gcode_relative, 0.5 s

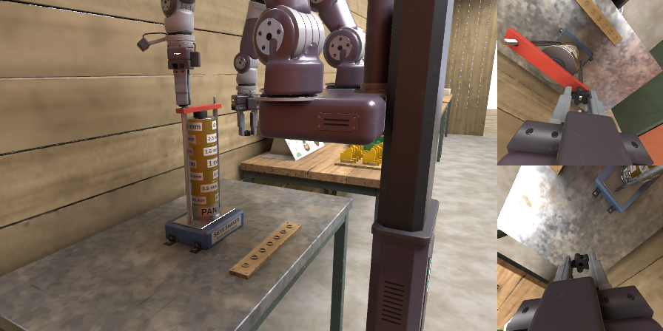R 388 -205 1023, 0 0 -100, 60 80 -1, 33. L 381 118 1151, 0 0 -100, -52 85 0, 33. Base. Camera -234 829 1210, 50 -83 -24, -86 -51 -2

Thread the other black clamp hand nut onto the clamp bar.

T1 G91 G1 X-45.3 Y66.5 Z80.7 A0.1 B-0.1 C20.5 S22.4
T2 G91 G1 X-0.9 Y-0.1 Z0.0 A0.0 B-0.3 C-12.4 S22.1
